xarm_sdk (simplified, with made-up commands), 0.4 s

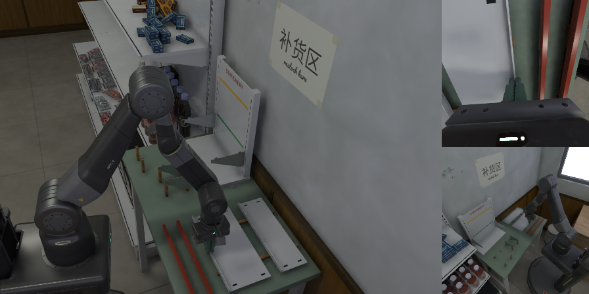R 483 -47 848, 0 0 -100, -98 -22 0, 3. Base. Camera 305 -817 1884, 19 76 -62, 98 -20 6
arm.set_servo_cartesian([483.0, -47.3, 848.3, 179.8, 0.1, -77.3])
arm.set_gripper_position(19)
base.move(0.0, 0.0, 0.0)

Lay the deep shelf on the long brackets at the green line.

arm.set_servo_cartesian([481.9, -46.7, 870.8, 179.8, 0.1, -77.3])
arm.set_gripper_position(0)
